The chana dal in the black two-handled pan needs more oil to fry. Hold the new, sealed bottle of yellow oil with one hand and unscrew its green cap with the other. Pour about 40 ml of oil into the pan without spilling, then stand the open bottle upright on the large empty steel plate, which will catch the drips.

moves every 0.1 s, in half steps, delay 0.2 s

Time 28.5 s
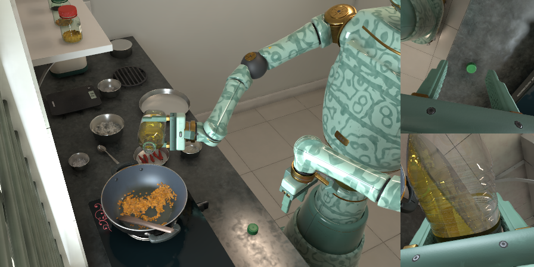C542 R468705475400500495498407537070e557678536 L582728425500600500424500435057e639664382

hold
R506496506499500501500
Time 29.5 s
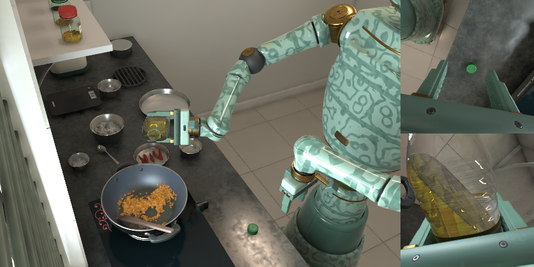C542 R471706483400500495497416554070e556679545 L582728425500600500424500435057e639664382

R521498552465500498500
R519502557465502498500
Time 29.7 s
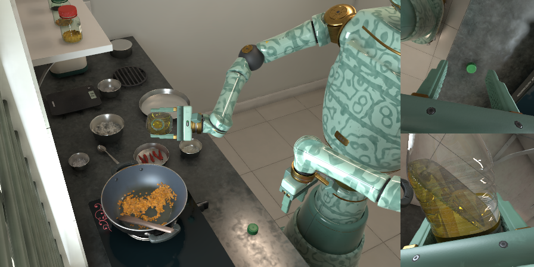C542 R473706488400501495496424564070e556680552 L582728425500600500424500435057e639664382

R516502565466504500500e509500555
R514508579465506501500e512498561
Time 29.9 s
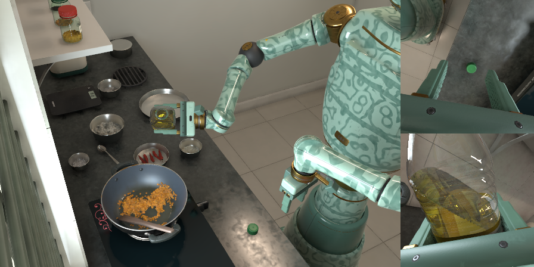C542 R476706495400501495495436577070e558681561 L582728425500600500424500435057e639664382

R509512592466508503500e515498564
R505516602470510501500e518498564
